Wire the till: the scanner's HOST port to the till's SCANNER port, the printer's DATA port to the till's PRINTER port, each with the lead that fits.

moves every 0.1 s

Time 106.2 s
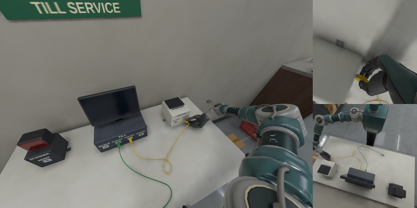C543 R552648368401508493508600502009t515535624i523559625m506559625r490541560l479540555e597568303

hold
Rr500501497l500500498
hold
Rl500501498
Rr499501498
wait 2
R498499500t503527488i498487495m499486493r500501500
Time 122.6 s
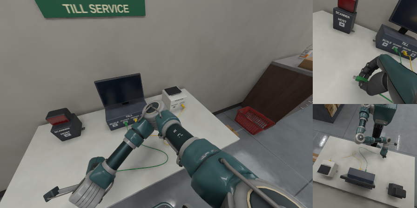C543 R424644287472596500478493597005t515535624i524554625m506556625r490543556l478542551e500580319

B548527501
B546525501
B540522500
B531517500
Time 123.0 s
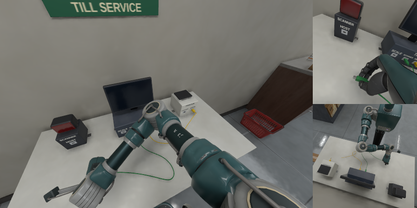C543 R425645287472596500478493597005t515535624i524554625m506556625r490543556l478542551e501579318

B519511500
hold
hold
hold
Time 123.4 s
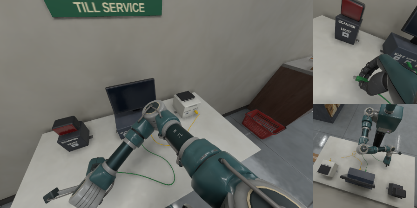C543 R425644286472596501478493597005t515535624i524554625m506556625r490543556l478542551e499580320

hold
hold
hold
hold
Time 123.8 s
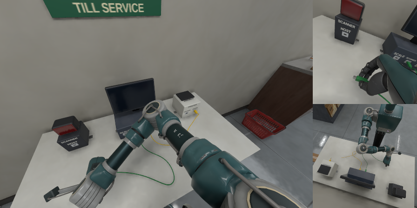C543 R425645287472596500478493597005t515535624i524554625m506556625r490543556l478542551e499580320

hold
R492497500495505499500
R485495501489510498500
R482494502486513497500
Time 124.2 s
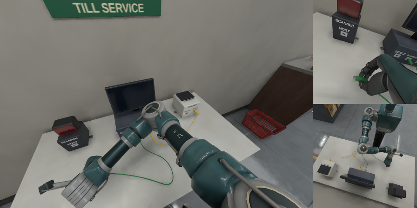C543 R421643287473596493487503599005t515535624i524554625m506556625r490543556l478542551e498580319

R484494501486513498500t501515495i498492497m500494497e498514494
R485495501486513499500t501516495i498491497m500493497e501522492
R488497501486513499500t502518493i498490496m500492496e501521492
R488497502486513500500
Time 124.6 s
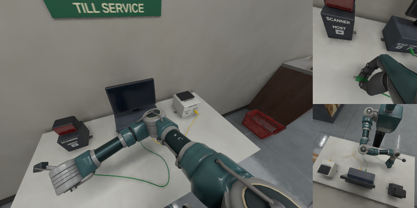C543 R416642288473594479505523597005t514535624i524554626m507556625r490543556l478542551e498587316

R489497502486513501500m499492496
R489497502486513501500t501512496i498493497m499495497e498503498
R490498502486513502500t502514495i498492497m499494497e499502499
R490498501486513503500t502513497i498493498m499495498
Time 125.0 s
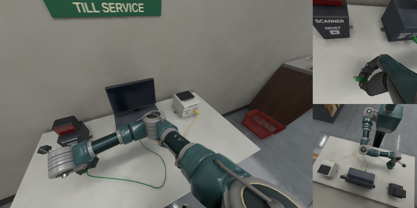C543 R411640288466588466522542588005t514535624i524554625m506556625r490543556l478542551e497589315

R491498501486513503500t502514496m499494498
R491498501487513503500t502513496i498493497e502504499
R491499502487513504500e502498502
R492499502487513505500e504496504
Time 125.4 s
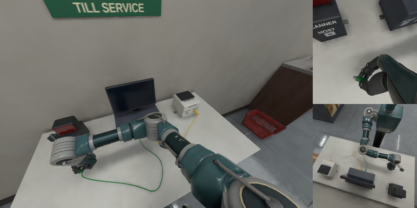C543 R407639289455578457534559573005t514535624i524554625m506556625r490543556l478542551e498591315

R492500502487513505500e506501502
R492500501487513506500
R492500500487513506500
R492500500487513507500
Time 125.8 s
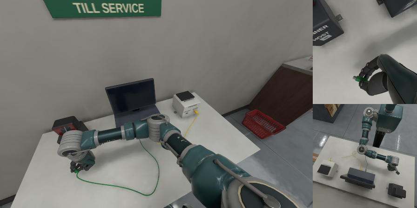C543 R403639289441566453541574553005t514535624i524554625m506556625r490543556l478542551e501593315

R491501501488513508500
R491502501488513508500
R491501501489513508500
R491502501489513509500
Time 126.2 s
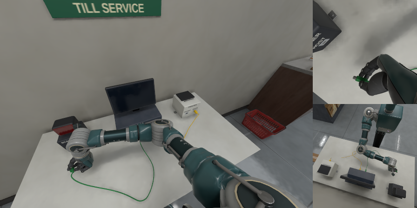C543 R398639290426551456540586532005t514535624i524554625m506556625r490543556l478542551e504599313

R491503501489513510500
R491503501489513510500
R491504501490513510500
R491506501491514511500
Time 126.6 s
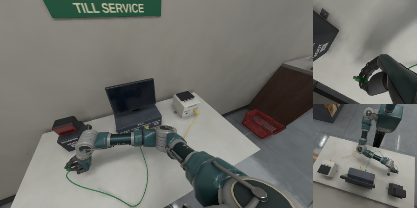C543 R394640291412533465531594512005t514535624i524554625m506556625r490543556l478542551e509607310

R490507502491514511500t502514496i498492497m500494497
R491509502492513511500
R491511503492513512500t502513496i498493497
R492514504493513512500t502515495i498492497
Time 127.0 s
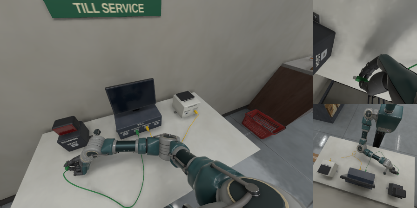C543 R389643293403514479516599495005t514535624i523554625m506556625r490543556l478542551e513615304

R494515505494512511500t502514495
R497511503496507507500t503516495i498491497m500493497
Rt503517494i498490496m499492496
Rt502515495i498491497m499493497
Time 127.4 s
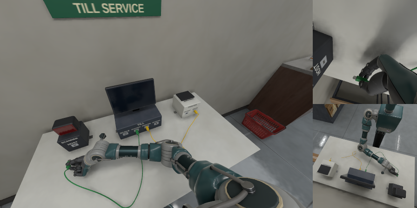C543 R388647295401505487507599489005t514535624i524554626m506556625r490543556l478542551e515621299

Rt502512496i499492497m499495497
hold
hold
R500500498t502513496i498493497
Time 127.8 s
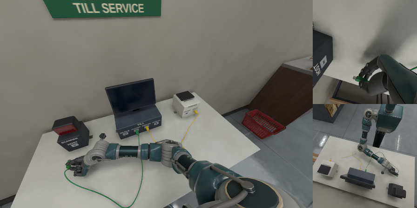C543 R388647295401506487507599489005t514534624i524553626m506556625r490543556l478542551e515621299

hold
R500499498
R500499498
hold
hold
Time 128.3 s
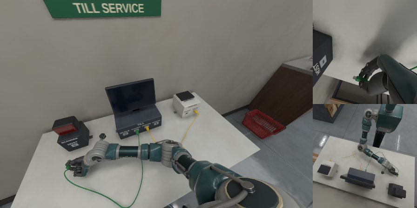C543 R388646295401506487507599489005t514535624i524554625m506556624r490543556l478542551e515621299

R497501509501501500500
R494503519501501499500
R492504527
R491504527502500498500
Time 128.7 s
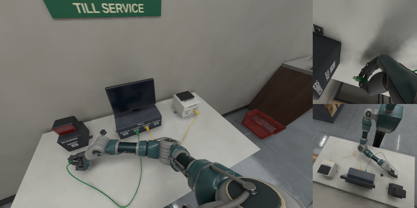C543 R386648303401507488508599490005t514535624i524554625m506556624r490543556l478542551e513618301

R492503525
R493502522502500499500
R495503519
R495502515501501499500
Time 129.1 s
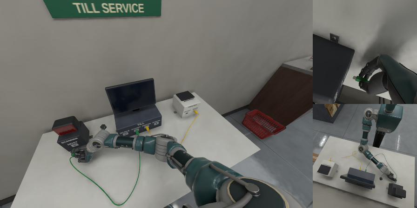C543 R383649312401508488509599492005t514535624i524554625m506556624r490543556l478542551e509615303

R496501512
R497499508
R498500504
hold
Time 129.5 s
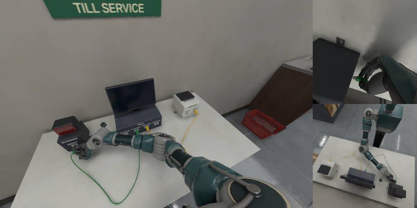C543 R382649315401509489510599493005t514535624i524554625m506556624r490543556l478542551e507613303

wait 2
R500499499
R499499501
R498500502
R498500502
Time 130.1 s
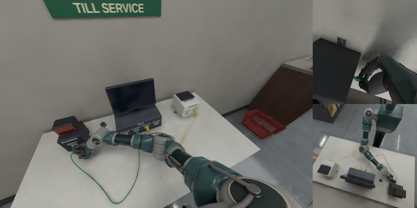C543 R381649316401509489510599493005t514535624i524554625m506556624r490543556l478542551e506613303

R498500502499500502500
R499500503499500504500
R499500503t503514495i498492497m500495498
Rt504516495i498491497m500494498
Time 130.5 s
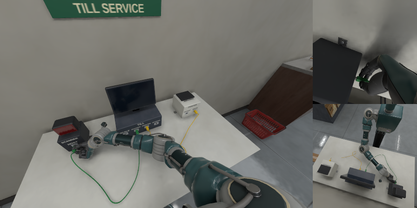C543 R381649317401506488507599492005t513535624i524553625m506557624r490543556l478542551e506614303

Rt504518494i497490496m500493497
Rm500492497
hold
R499499501498500501500t506528488i497485493m499487494r500500501
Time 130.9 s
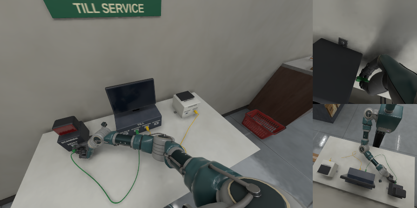C543 R381650317401505488506599492005t513535624i523554625m507557625r490543556l478542551e506613303

R499498500496500501500t508536481i496480490m498483491
R499498501495500501500t508537481
R499498501495500501500t508537480i496479489m497483490r500500499
R499497502496501500500i495479490m495483491
